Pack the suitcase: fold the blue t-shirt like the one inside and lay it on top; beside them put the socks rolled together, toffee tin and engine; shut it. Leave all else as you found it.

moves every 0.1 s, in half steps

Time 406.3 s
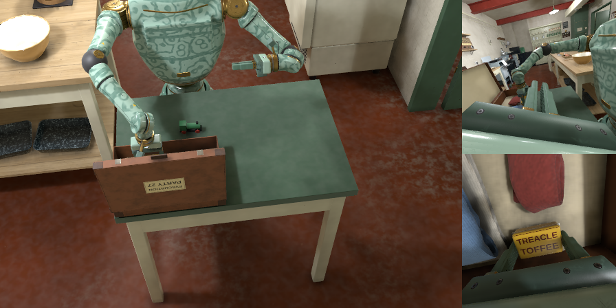C550 R410880561500600500401500487080e366797610 L491804611401500487488542590008e551847677

R498504501
R501504502
R501504502
R500504500
R500504500
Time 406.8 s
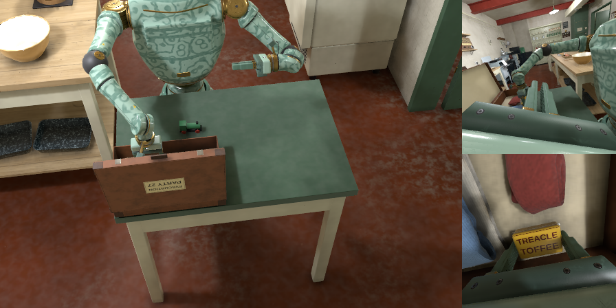C550 R410882560500600500401500487080e367798610 L491804611401500487488542590008e551847677

hold
R500498500
R501498502
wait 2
R498498501
hold
R498498501500500500510
R501498502500500500506
R501498502500500500509
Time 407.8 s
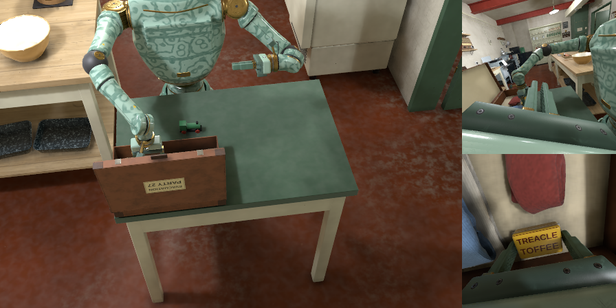C550 R410882561500600500401500487086e367798610 L491804611401500487488542590008e551847677

hold
hold
R500494500
R498484501
R498470501
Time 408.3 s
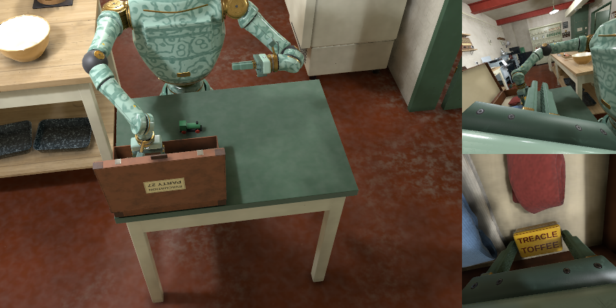C550 R410881561500600500401500487090e366797610 L491804611401500487488542590008e551847677

R499460503
R501452502
R500444500500500500497
R499440503
R499440507
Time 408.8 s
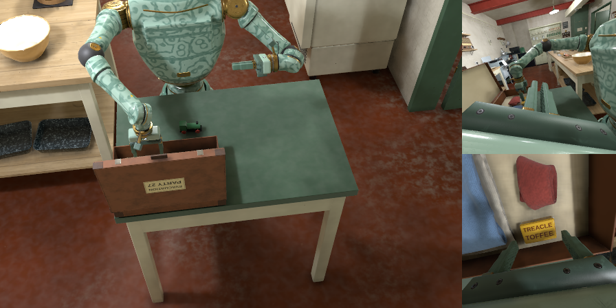C550 R410867561500600500401500487087e364789612 L491804611401500487488542590008e551847677

R499454507
R499478503
hold
hold
R499498503
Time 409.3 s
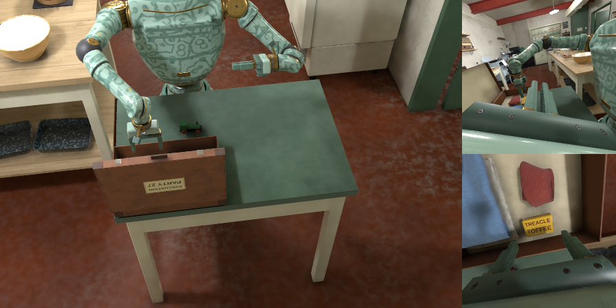C550 R410862561500600500401500487087e364785612 L491804611401500487488542590008e551847677

R504492511501492502500
R511486519501484502496
R513482525500478500500
R514482526500476500500
R515482528500474500500
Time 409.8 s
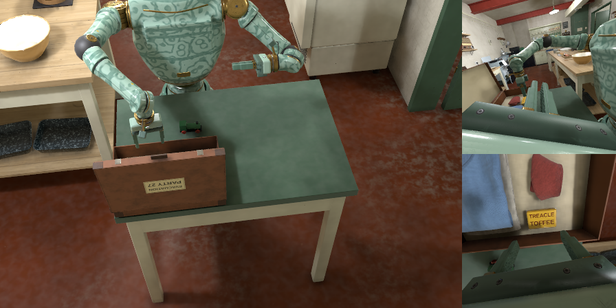C550 R413858566499600500404499473083e363782613 L491804611401500487488542590008e551847677

R518484529500472500496
R518486529500472500500
R519492531502470499500
R520498532502470499500
R520500532501470502496
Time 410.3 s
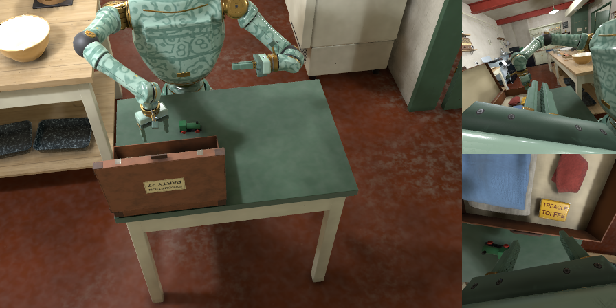C550 R418856574500600500415500448079e362779614 L491804611401500487488542590008e551847677

R520500532501468502500
R520498532502466499500
R519500531502466499500
R519500531500468500496
R522500531500468500500
